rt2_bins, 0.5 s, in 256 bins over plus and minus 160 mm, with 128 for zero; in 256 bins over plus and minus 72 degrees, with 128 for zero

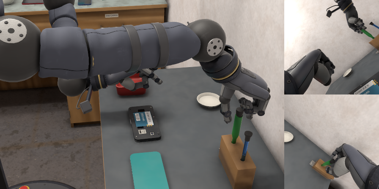R 667 -232 1018, -1 2 -100, 95 31 0, 20, tips 15 23 124, 15 71 125, 6 43 74, -10 40 66, -22 39 60. L 489 -37 976, 83 26 -49, -51 2 -86, 0, tips 21 -44 81, 17 -48 124, 6 -44 74, -10 -40 66, -23 -38 60. Base. Camera 509 -868 1489, -6 83 -56, 100 7 -1

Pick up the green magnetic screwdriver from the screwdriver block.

0 128 127 128 128 128 128 222 128 133 128 128 125 128 128 128 128 128 128 128 128 128 128 128 128 128 128 128 128 255 128 128 128 128 128 128 128 128 128 128 128 128 128 128 128 128 128 128
